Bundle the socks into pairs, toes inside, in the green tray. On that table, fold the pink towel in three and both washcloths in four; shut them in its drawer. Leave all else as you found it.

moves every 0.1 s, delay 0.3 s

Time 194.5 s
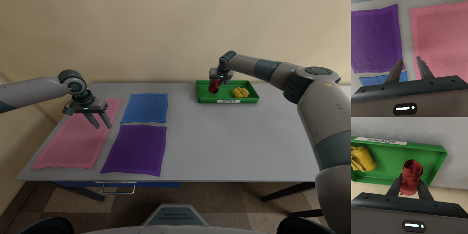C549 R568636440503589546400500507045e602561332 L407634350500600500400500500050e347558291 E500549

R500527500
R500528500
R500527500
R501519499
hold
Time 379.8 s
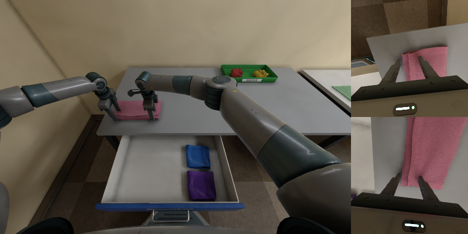C549 R465653387500599511501489599063e538571338 L408654387500599511501489599065e363566310 E500549

hold
hold
hold
R501500500500501500495 L501501500500500500494
R501500502501501500489 L501501502501500500488
R501500503 L501501502
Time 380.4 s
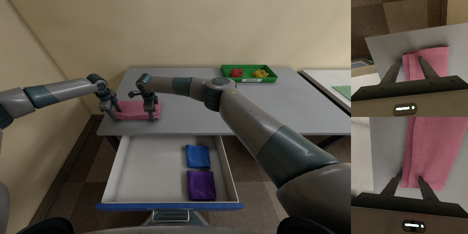C549 R464655387500599512500488599063e538572338 L408655387500599511501489599065e363567310 E500549

R501500503502500500492 L500500503501500500491
R501500504 L500500504502500500500
R501500503502500500495 L500501504502500500496
R501500504502500500500 L500501503503500500500
R501500504503500500493 L500501503503500500493
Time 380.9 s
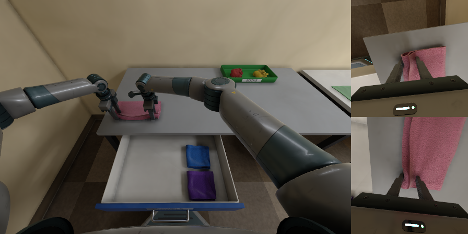C549 R464655388500599513501487599044e538572338 L408655388500599513501487599044e363567310 E500549

R502500504503500500500 L500500503503500500500
R502500503504500500500 L501501503502500500500
L501501502502500500500
hold
R501500501
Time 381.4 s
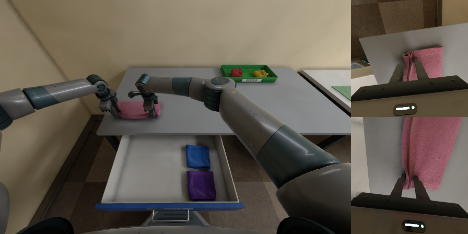C549 R464655390500599517501483599032e538572339 L408655390500598518501482598033e362567309 E500549

R501500500500500500503
R501500500500500500503
hold
R502500500500500500497
hold
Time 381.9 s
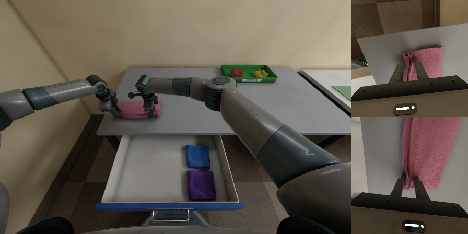C549 R464655391500598519501481598035e539572339 L408655391500598519501481598033e362567309 E500549

hold
R501500500501500500495 L501500500501500501494
R501500502503500500490 L501500502503500501490
R501500503505500500500 L501500503505500500500
R502500503506501500492 L500500504506500500490
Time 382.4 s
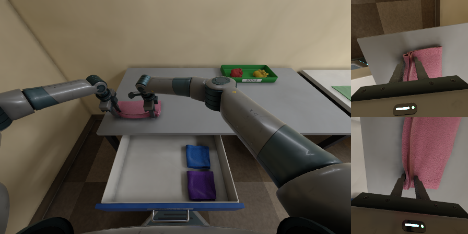C549 R464655391500598520501480598027e539572339 L408655391500598519501481598033e362567309 E500549

R502500504508501500500 L500500504508500500500
R502500504508500500500 L500500504509500500500
R502500503506500500500 L500500501506500500490
L501500500503500500490
hold
